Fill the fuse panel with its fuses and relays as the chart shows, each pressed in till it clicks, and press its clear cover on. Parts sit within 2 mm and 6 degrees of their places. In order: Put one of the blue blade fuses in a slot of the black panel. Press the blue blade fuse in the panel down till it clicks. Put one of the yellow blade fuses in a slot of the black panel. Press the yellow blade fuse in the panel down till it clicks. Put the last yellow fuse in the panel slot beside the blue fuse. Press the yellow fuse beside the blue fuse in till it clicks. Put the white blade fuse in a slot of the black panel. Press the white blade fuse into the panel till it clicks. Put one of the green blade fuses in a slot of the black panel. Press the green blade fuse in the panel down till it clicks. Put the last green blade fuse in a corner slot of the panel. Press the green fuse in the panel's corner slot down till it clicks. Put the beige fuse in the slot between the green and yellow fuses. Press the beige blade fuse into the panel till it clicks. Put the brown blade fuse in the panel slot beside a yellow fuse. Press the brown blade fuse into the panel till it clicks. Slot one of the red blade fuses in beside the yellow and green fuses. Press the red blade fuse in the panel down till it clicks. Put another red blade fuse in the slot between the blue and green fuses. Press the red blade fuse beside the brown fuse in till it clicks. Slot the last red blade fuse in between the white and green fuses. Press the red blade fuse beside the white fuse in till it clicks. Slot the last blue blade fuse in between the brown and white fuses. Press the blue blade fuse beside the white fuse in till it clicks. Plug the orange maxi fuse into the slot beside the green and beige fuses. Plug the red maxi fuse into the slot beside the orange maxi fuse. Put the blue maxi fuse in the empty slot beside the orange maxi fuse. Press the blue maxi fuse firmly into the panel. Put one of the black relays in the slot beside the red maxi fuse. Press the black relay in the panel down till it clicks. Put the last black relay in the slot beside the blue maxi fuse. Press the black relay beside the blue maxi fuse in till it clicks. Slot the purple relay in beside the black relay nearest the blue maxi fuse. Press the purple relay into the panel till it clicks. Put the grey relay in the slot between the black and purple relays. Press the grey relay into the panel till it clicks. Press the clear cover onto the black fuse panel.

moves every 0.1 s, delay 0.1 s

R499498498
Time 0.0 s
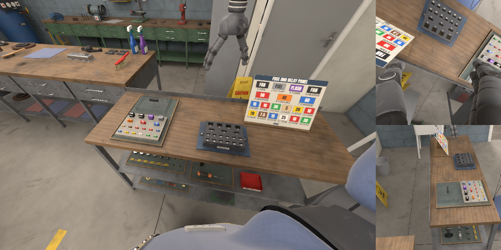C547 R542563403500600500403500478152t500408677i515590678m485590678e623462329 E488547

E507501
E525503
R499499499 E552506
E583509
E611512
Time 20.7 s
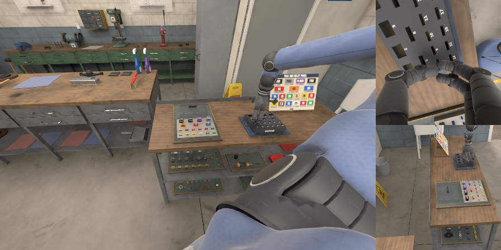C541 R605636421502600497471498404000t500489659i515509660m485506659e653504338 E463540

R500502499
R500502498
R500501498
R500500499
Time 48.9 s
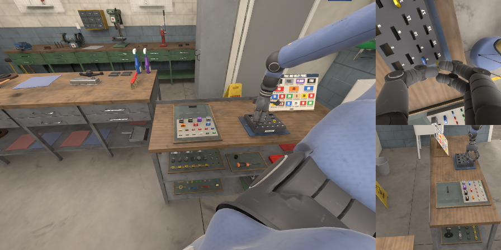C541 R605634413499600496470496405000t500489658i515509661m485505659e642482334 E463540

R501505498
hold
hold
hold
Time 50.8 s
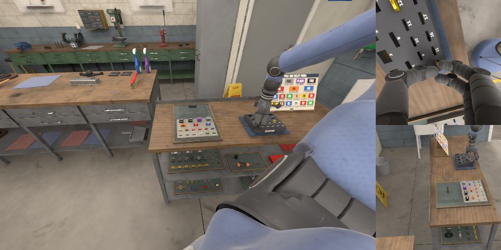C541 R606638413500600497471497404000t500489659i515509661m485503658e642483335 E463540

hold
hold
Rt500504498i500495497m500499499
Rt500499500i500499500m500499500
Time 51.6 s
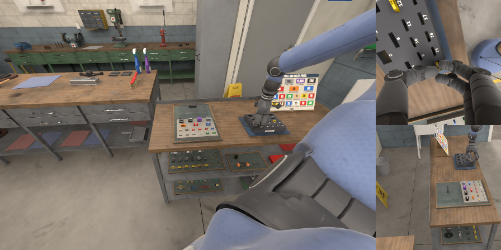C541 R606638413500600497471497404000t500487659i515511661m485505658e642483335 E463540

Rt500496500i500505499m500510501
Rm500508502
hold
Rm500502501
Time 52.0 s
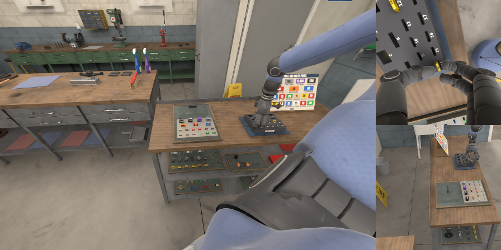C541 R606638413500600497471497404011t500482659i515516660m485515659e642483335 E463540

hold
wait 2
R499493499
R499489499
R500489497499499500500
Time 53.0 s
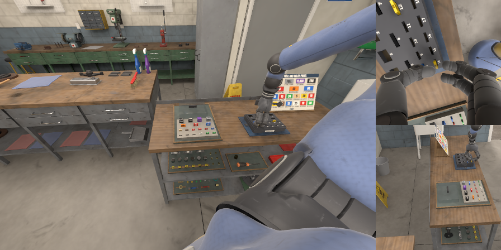C541 R606634410501600492471493404011t500482659i515517660m485516660e641480334 E463540

R500501494
R500504498
R500504500
R500504501
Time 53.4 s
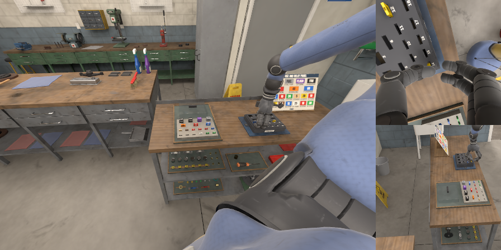C541 R607636408501600492471493404011t500482659i515517660m485516660e641481335 E463540

R500503500
R500504499t500498501
R501505499
R501506499t500497503
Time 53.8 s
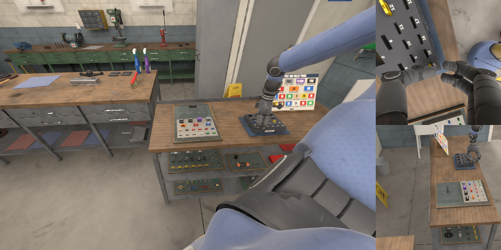C541 R607637409501600492471493404009t500485656i515517660m485516660e642482335 E463540

R500507499t500496504
R500509499t500494505
R500510498t500493506
R500512498t500492508
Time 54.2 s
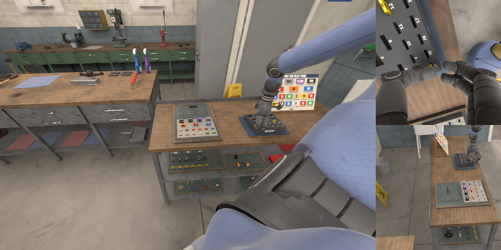C540 R607639410501600493472494404007t500486654i515517660m485516660e642483336 E463540

R500514497t500491509
Rt500491509
Rt500489511
Rt500488512
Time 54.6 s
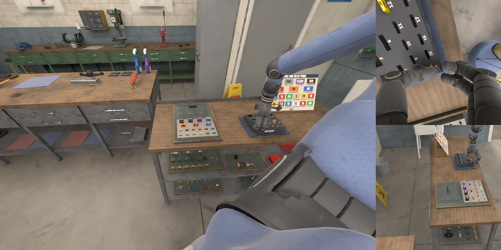C540 R607640410502600494471494404007t500486653i515517660m485516660e642484337 E463540

Rt500487512
R500509497t500486513
R500502497t500485513
R498493497t500484514
R489485497t500484512
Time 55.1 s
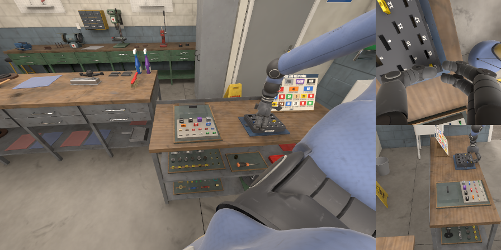C540 R607638409502600493472494404010t500483658i515517660m485516660e642482336 E463540

R477480497500500501500
R465484495501500501500t500496501
R456491493502500500500t500509493
R450497494503500500500t500511491e495508515
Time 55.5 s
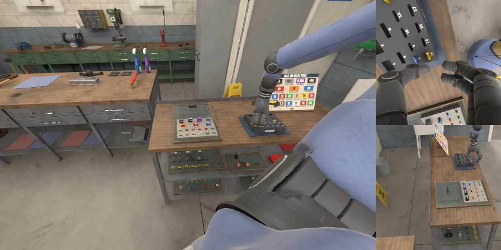C541 R596632408501600494471495404023t500470667i515517660m485516660e640481335 E463540

R448499494503500501500t500510493e495510518
R448500494503500501500e495513520
R448499494503500501500
R448499493503500501500
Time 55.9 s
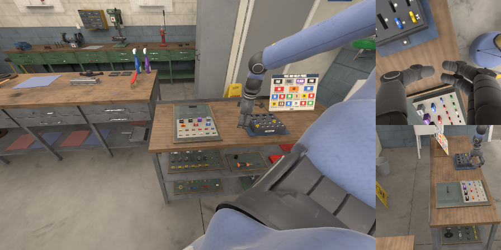C541 R573632405501600499471499404012t500481659i515517660m485516660e637485344 E463540

R448499493503500501500
R448499494503500501500
R448499494503500501500e479507528
R450499494503500501500e480511528
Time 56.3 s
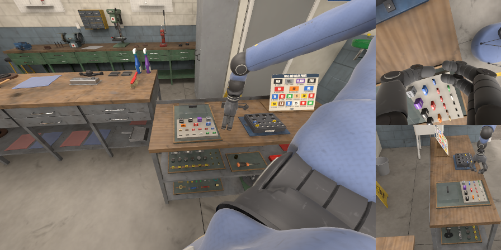C541 R554632403501600503471503404012t500482659i515517660m485516660e632488352 E463540

R453499494503500501500e480510526
R454499495503500502500
R453498495503500501500
R457505494503500501500
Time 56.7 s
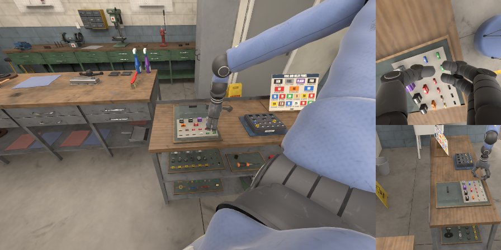C541 R530632401500600508471508405012t500482659i515517660m485516660e614487366 E463540

R465513495
R479517497
R492516499501499501500
R499510499
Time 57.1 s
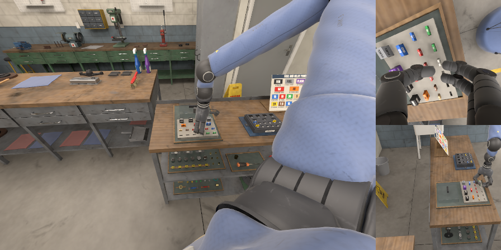C541 R518638399500599510471510405012t500482659i515517660m485516660e603487374 E463540

hold
R500499499
hold
hold
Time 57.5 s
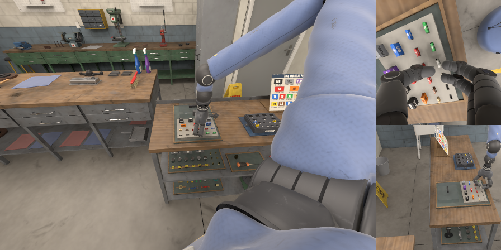C541 R518640399499599511472510405012t500482659i515517660m485516660e602488375 E463540

hold
R500502499
R500506500
R499508500
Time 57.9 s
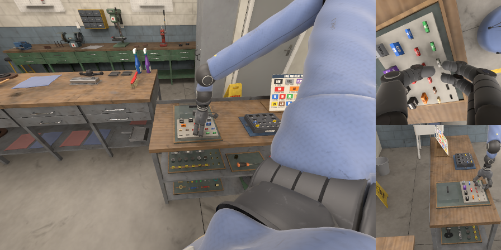C541 R518641399499599511472510405012t500482659i515517660m485516660e603488375 E463540

R499508499
R500506497
R500503497
R500501497
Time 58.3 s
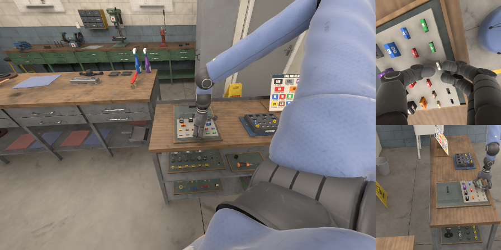C541 R518645400499599511472510405012t500482659i515517660m485516660e601490377 E463540

hold
hold
Rt500503500i500496500m500496500
Rt500504500i500495500m500495500
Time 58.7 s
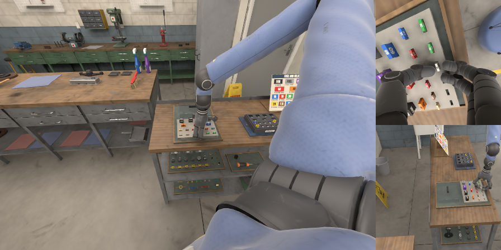C541 R518646399499599511472510405011t500482659i515516660m485515660e601491377 E463540

Ri500495500m500495500
Rt500504499i500495500m500495500
Rt500504499i500495500m500495500
Rt500504500i500495500
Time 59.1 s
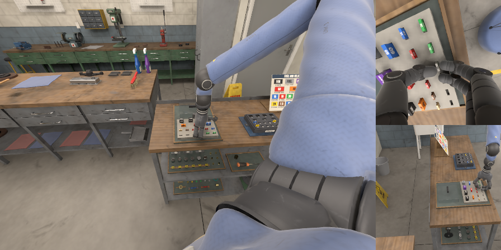C541 R518645399499599511472510405000t500487659i515510660m485509660e601491377 E463540

Rt500504500
Rt500500499i500499499
Rt500502498i500498498m500499499
Rt500502497i500497497m500498498
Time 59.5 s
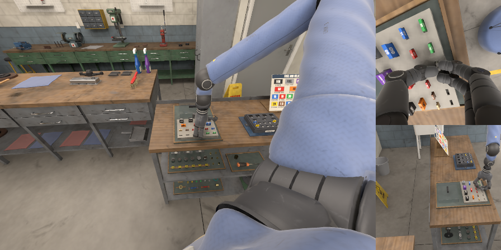C541 R518645399499599511472510405000t500488659i515508660m485507660e601491377 E463540

Ri500497498
R500497498t500504498i500496498m500498499
R500491497
R500483497
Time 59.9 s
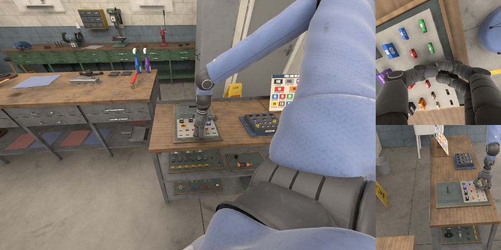C541 R518645399499599511472510405000t500488658i515509660m485505658e601491377 E463540

R501473498t500503498
R504468499
R515473501
R528483502499501500500
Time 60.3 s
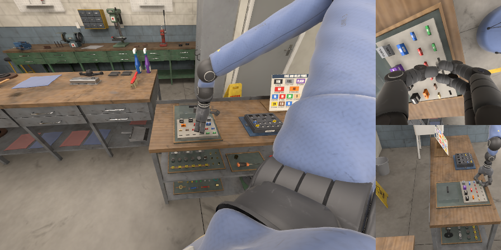C541 R521633399499599511472510405000t500489659i515509660m485505658e609486370 E463540

R540493504498501500500e541511478
R546498505498500499500e529497475
R549498506498500499500e518482471
R550497506e520487471
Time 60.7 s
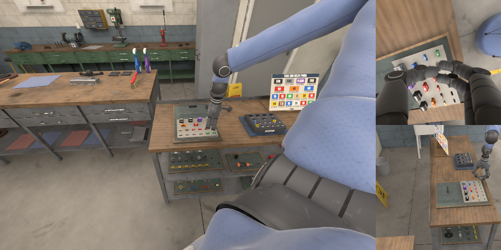C541 R537632401499600508471507405000t500489659i515509660m485505658e621487361 E463540

R553497506499500499500e528497471
R556498505498500499500e526500473
R556499506498501499500e521497474
R555499506498501499500e515495477
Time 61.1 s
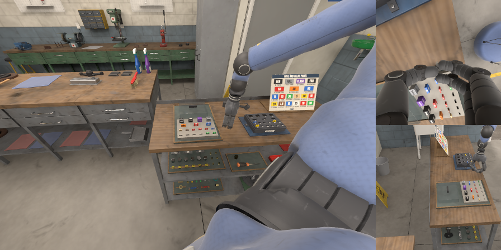C541 R560632405499600505471504404000t500488659i515509660m485505658e632483348 E463540

R555498507498500498500
R554497506498500498500
R554498506
R555498506499500499500
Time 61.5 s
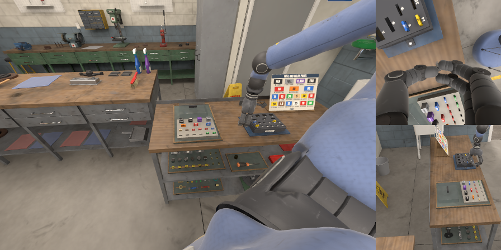C541 R587632409500600502471502404000t500488659i515509660m485505658e639479335 E463540

R555498506498500499500
R555498506498500499500e501496494
R555498506498501499500e500497496
R554497506498501499500
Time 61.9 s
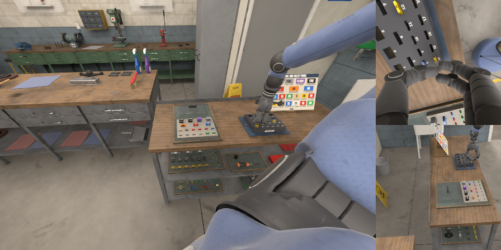C541 R611632413500600498470498405000t500488659i515509660m485505658e640476330 E463540

R549499505
R542500505499500499500
R528505503
R514511501
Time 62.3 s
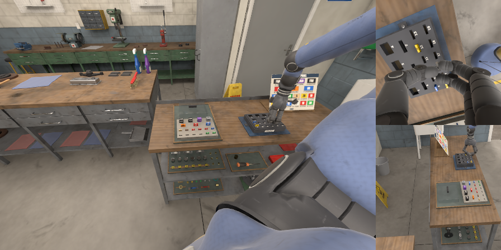C541 R629633415500600496470496405000t500488659i515509660m485505658e641477330 E463540

R505510499
hold
hold
hold
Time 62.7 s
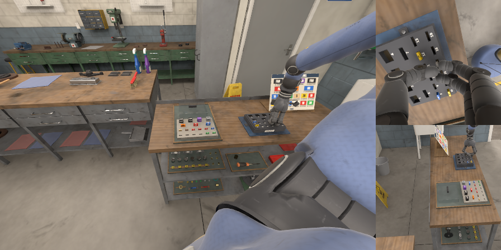C541 R630636415500600496470496405000t500488659i515509660m485505658e641478331 E463540

hold
Rt500505497i500494498m500498500
Rt500507496i500493497m500497499
Ri500492496
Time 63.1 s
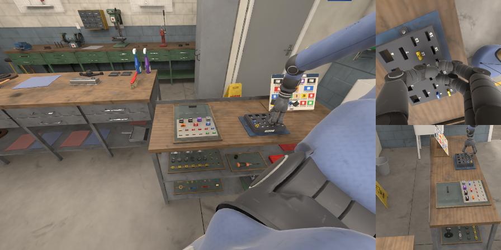C541 R630636415501600496470497405000t500489659i515509661m485504658e641478331 E463540

R500498499t500508495m500497498
hold
Ri500491496
R499500499498500497500m500498499
R499502499496501494500
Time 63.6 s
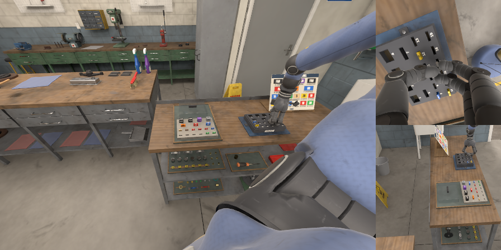C541 R630636416502600495470496405000t500489659i515509661m485503657e640478333 E463540

R499503500497501495500
R500503499
R500502498
R500501498
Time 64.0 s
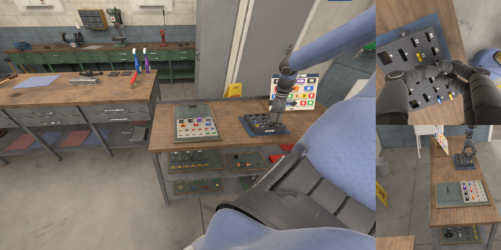C541 R631638415507599492469495405000t500489659i515509661m485502658e639479336 E463540

R500501499
R499501499
hold
hold
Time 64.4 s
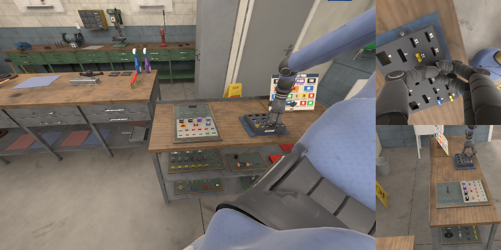C541 R631638416507599492469495405000t500489658i515509661m485502658e639480337 E463540

Rt500506497i500493496
Rt500502499i500497499m500499500
Rt500499500i500501500m500501500
Rt500498500i500502500m500502500
